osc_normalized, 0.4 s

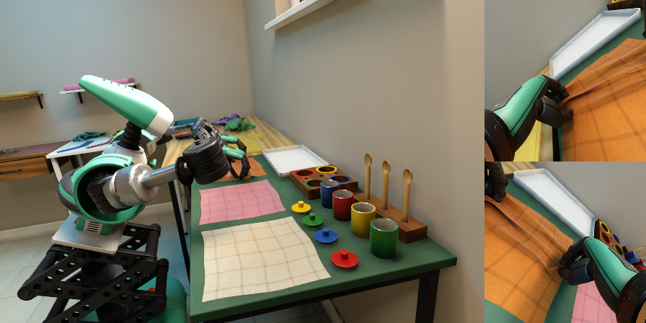R 530 17 795, 5 0 -100, 100 -4 5, 6, tips 15 37 124, 21 58 125, 4 59 125, -12 54 122, -28 56 109. L 560 215 797, 22 -1 -98, -98 4 -22, 30, tips 16 -31 123, 21 -75 126, 4 -76 125, -12 -75 122, -28 -78 109. Base. Camera 377 -1005 1189, 16 94 -31, 97 -20 -11

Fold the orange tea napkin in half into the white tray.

[0.000, 0.000, 0.000, 0.000, 0.000, 0.000, 0.86, 0.000, 0.000, 0.000, 0.000, 0.000, 0.000, 0.000, 0.000, 0.000, 0.000, 0.000, 0.000, 0.000, 0.000, 0.000, -0.085, 0.000, -0.005, 0.000, 0.000, 0.000, -0.09, -0.002, 0.059, 0.001, 0.000, 0.000, 0.000, 0.000, 0.000, 0.000, 0.000, 0.000, 0.000, 0.000, 0.000, 0.000, 0.000, 0.000, 0.000]
